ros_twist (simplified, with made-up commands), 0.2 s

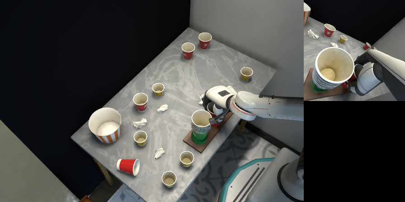R 483 13 82, 4 -4 -100, 89 -45 5, 46, tips 21 31 177, 34 97 178, 9 99 178, -14 57 91, -31 55 82. Base. Camera 178 628 1152, 42 -38 -82, -74 -67 -7

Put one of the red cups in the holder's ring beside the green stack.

twist: {linear: {x: -0.004, y: -0.011, z: 0.003}, angular: {x: -0.22, y: 0.01, z: 0.55}}
gripper: {position: 0.045}
thumb: {thumb_x: 0.000, thumb_y: 0.000, thumb_z: 0.000}
index: {index_x: 0.000, index_y: 0.000, index_z: 0.000}
middle: {middle_x: 0.000, middle_y: 0.000, middle_z: 0.000}
ring: {ring_x: 0.001, ring_y: 0.000, ring_z: 0.006}
little: {little_x: 0.000, little_y: 0.000, little_z: 0.000}
cmd_vel: {linear: {x: 0.000, y: 0.000}, angular: {z: 0.00}}
